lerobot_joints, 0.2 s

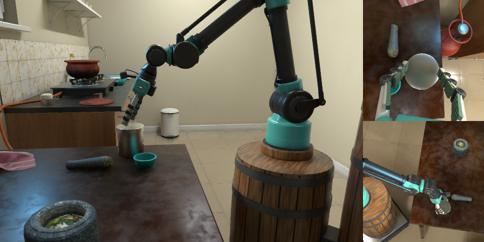R joints -46 15 128 -5 66 -166, 665 393 142, 35 23 -91, 54 -84 -1, 80. Camera -112 1059 385, 60 -76 -24, -78 -62 0
{"j1.pos": -45.6, "j2.pos": 14.6, "j3.pos": 128.4, "j4.pos": -5.4, "j5.pos": 65.9, "j6.pos": -166.1, "grip.pos": 69}

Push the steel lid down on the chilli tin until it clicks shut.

{"j1.pos": -45.6, "j2.pos": 14.6, "j3.pos": 128.4, "j4.pos": -5.4, "j5.pos": 66.0, "j6.pos": -166.1, "grip.pos": 52}
